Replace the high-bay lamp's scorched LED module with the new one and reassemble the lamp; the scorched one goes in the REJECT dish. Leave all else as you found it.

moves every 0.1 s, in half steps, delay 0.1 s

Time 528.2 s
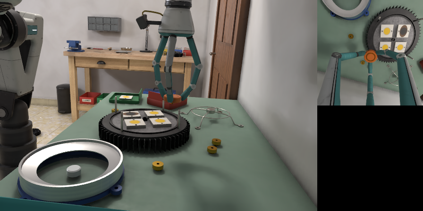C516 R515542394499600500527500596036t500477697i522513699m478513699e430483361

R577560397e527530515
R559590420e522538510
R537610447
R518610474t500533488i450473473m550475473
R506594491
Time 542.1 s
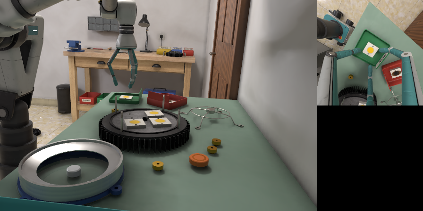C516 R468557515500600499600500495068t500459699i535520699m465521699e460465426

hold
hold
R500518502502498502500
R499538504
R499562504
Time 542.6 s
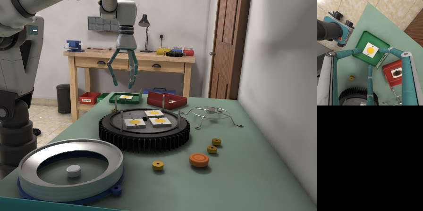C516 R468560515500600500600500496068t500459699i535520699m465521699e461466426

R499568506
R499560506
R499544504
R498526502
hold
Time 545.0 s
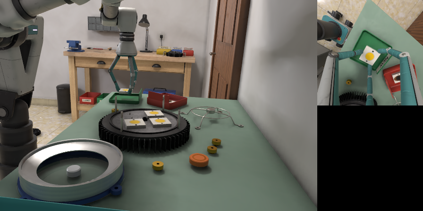C516 R468559514500600501600500499054t500469698i529516699m470516699e460465423

R519424381498486500500m518493496e462480379
R523452358498486500500e457496365
R525474347498486500500e452510360
R527482345498488500500e446520359
R525486345498488500500e438526363
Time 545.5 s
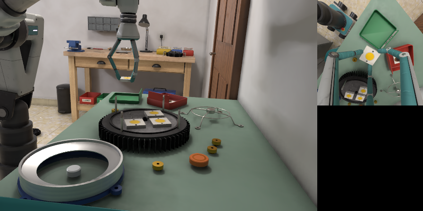C516 R473546488500600501600500509054t500469698i530516699m470517699e451464396

R525488345498488500500e432528372
R525486345498488500500t500508499i482493496
R525486345498488500500
R525488345498488500500
R525496349498488498500
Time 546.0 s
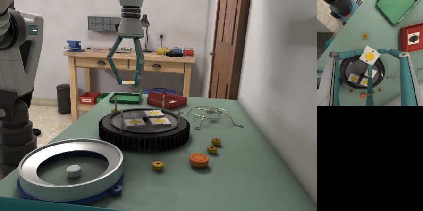C516 R479543452499600501598500518054t500469698i529516699m470517699e435471371

R520522372498488498500e433544425
R513548406498488498500
R507558448498490500500
R504554477
R501544496
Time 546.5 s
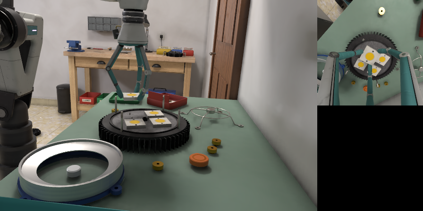C516 R482551432499600501597500526054t500469698i529516699m470517699e426480360

R498536502
R499532504
R498528502
R498518502
Ri482494496
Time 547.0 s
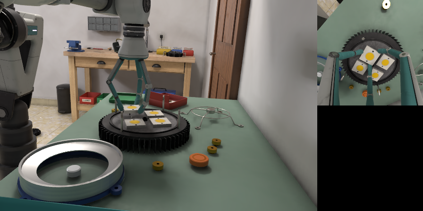C516 R483558432499600500597500526054t500469698i529516699m470517699e427483359

R496502503
hold
hold
Ri482493496m519494496
R496498503
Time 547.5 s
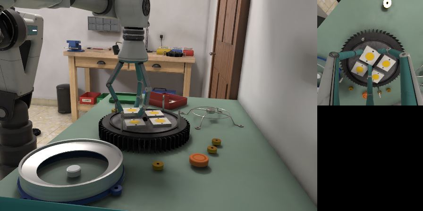C516 R482559432499600500597501526054t500469698i529517699m470517699e427483359

R494500501500498498500
R492504501
R494508501
R496512503
R498514502
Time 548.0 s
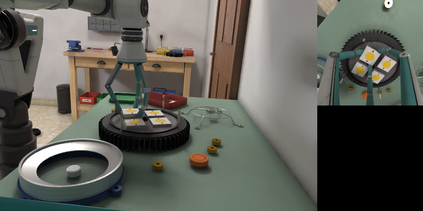C516 R482560432500600500596500527054t500469698i529517699m470517699e427484358

R498510502
hold
R498500502i482494496
Ri481494495
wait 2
Rt500504499i491497498m509497498
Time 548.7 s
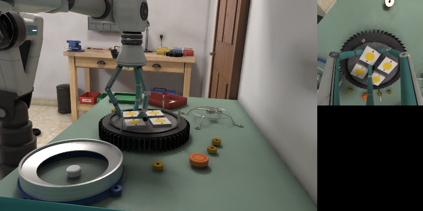C516 R482562432500600500596500527056t500468699i531518699m469517699e427485358

Rt500500501i500500501m500500501
Rt500499500i501500500m499501500
Rt500498500i501501500m499501500
Ri501501500m499501500
Rt500498500i502501500m498501500
Ri502502500m498502500
hold
R498490502m498502500
R498470502t500499500
R498438502t500498500e492472503
R500404500t500497501m501499501e489460504
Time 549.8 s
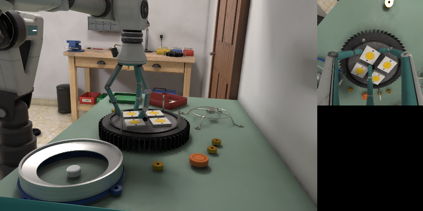C516 R482557432500600500596500527063t500464699i533519699m466520699e427483359

R515386483t500501501i497498501m503498501e484456503
R538388454m504498501e486466503
R565416423t500501500i499499500m501499500
R587458399t500506499i493496499m507496499
R599492384t500501500i499499500m501499500
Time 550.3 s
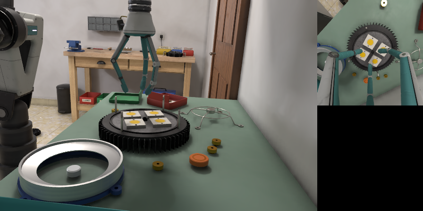C516 R493539419500600501596500527051t500468699i528516699m472516699e424477359

R604512377t500499500
R606518377e517522505
R606518377i501501500e525514514
R604524379
R601536384
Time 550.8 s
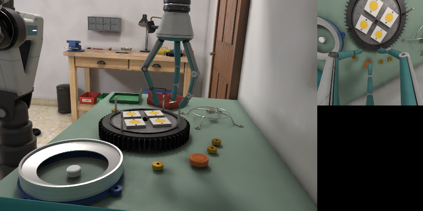C516 R513543396499600501596500527056t500466699i529517699m470517699e428481361

R586552401
R560570430
R534572461
R513556483
R503532495
